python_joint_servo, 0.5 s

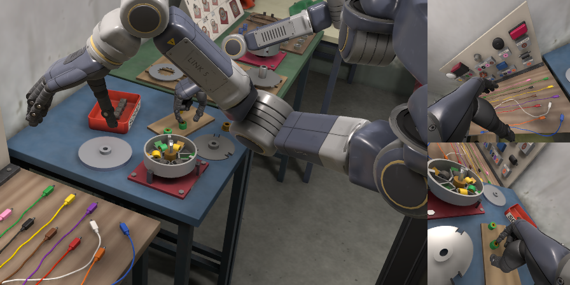R joints 88 80 -116 86 103 -29 -35, 446 -426 40, 1 0 -100, 94 34 1, 16, tips 15 24 124, 16 68 125, 6 43 74, -10 41 66, -21 39 60. L joints -43 75 40 80 -48 -98 -13, 588 68 338, 0 0 -100, -100 0 0, 96, tips 15 12 123, 21 -106 124, 4 -106 125, -13 -107 122, -28 -104 102. Torso joints 621. Base. Camera 351 742 803, 1 -81 -58, -99 -8 9
right.servo_j([1.541, 1.393, -2.027, 1.494, 1.805, -0.505, -0.605])
right.gripper.move(0.016)
right.move_thumb(0.015, 0.024, 0.124)
right.move_index(0.016, 0.068, 0.125)
right.move_middle(0.006, 0.043, 0.074)
right.move_ring(-0.010, 0.041, 0.066)
right.move_little(-0.021, 0.039, 0.060)
left.servo_j([-0.755, 1.313, 0.690, 1.405, -0.842, -1.711, -0.219])
left.gripper.move(0.096)
left.move_thumb(0.015, 0.012, 0.123)
left.move_index(0.021, -0.106, 0.124)
left.move_middle(0.004, -0.106, 0.125)
left.move_ring(-0.013, -0.107, 0.122)
left.move_little(-0.028, -0.104, 0.102)
torso.move(0.621)
base.move(0.000, 0.000, 0.000)

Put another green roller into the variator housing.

right.servo_j([1.467, 1.374, -2.028, 1.442, 1.780, -0.498, -0.562])
right.gripper.move(0.018)
right.move_index(0.015, 0.071, 0.125)
right.move_middle(0.006, 0.043, 0.075)
left.servo_j([-0.756, 1.314, 0.689, 1.407, -0.843, -1.713, -0.220])
